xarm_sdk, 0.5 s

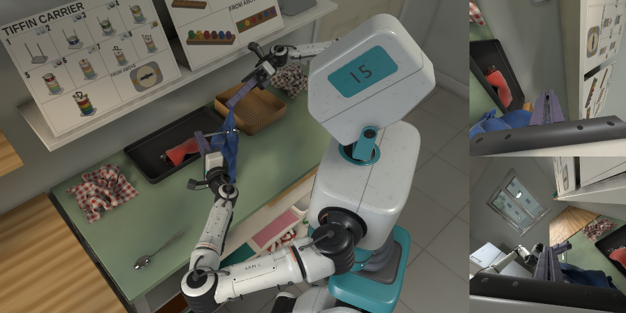R 489 -135 1097, 23 96 -17, 58 -27 -77, 2. L 557 -36 1006, 73 -69 0, -4 -4 100, 8. Base. Camera 51 764 1942, 29 -61 -74, -90 -43 0
right.set_servo_cartesian([489.0, -134.6, 1096.6, -102.4, -38.4, -5.6])
right.set_gripper_position(11)
left.set_servo_cartesian([557.4, -35.6, 1005.7, 89.8, -3.3, 46.5])
left.set_gripper_position(51)
base.move(0.0, 0.0, 0.0)

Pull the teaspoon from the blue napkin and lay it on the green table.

right.set_servo_cartesian([487.5, -139.7, 1095.4, -102.4, -38.4, -5.6])
right.set_gripper_position(0)
left.set_servo_cartesian([551.3, -41.8, 1040.4, 90.0, -23.4, 46.5])
left.set_gripper_position(0)
